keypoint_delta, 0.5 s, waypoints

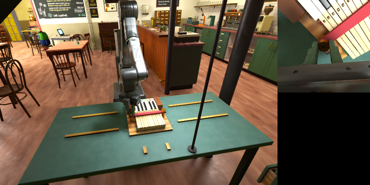R -61 497 655, 0 100 0, 90 0 -44, 23. Base. Camera 1323, -2 49 87, 100 3 0

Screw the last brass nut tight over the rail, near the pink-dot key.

R501500499534499521463499485 B500500500
